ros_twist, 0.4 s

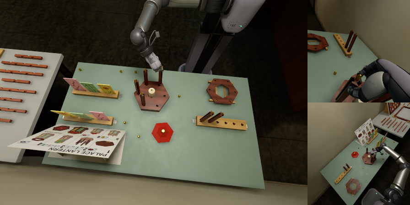R 421 -405 227, -18 33 -93, 86 50 1, 10, tips 13 22 104, 14 51 105, 5 38 52, -8 35 47. Base. Camera 865 -401 865, -36 -3 -93, -11 99 1

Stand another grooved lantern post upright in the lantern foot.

twist: {linear: {x: -0.001, y: 0.001, z: -0.015}, angular: {x: 0.00, y: 0.00, z: 0.00}}
gripper: {position: 0.000}
thumb: {thumb_x: 0.002, thumb_y: 0.004, thumb_z: -0.001}
index: {index_x: 0.000, index_y: 0.000, index_z: 0.000}
middle: {middle_x: 0.000, middle_y: 0.000, middle_z: 0.000}
ring: {ring_x: 0.000, ring_y: 0.002, ring_z: 0.000}
cmd_vel: {linear: {x: 0.000, y: 0.000}, angular: {z: 0.000}}
